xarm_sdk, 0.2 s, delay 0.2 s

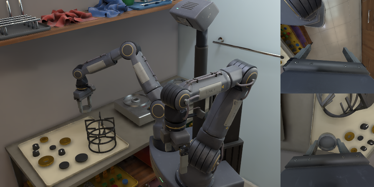R 417 -525 975, 0 0 -100, 77 64 0, 63. L 218 306 1169, 0 0 -100, 0 100 0, 110. Base. Camera 531 1015 1781, -25 -86 -44, -95 30 -5
right.set_servo_cartesian([416.9, -524.9, 975.2, 179.9, -0.2, 129.7])
right.set_gripper_position(487)
left.set_servo_cartesian([218.3, 305.8, 1168.5, 180.0, -0.1, 180.0])
left.set_gripper_position(850)
base.move(0.0, 0.0, 0.0)

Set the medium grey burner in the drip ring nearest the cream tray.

right.set_servo_cartesian([335.8, -583.7, 968.6, 180.0, 0.0, 116.5])
right.set_gripper_position(406)
left.set_servo_cartesian([218.3, 305.9, 1168.5, 179.9, 0.0, 180.0])
base.move(0.1, 0.0, 0.0)
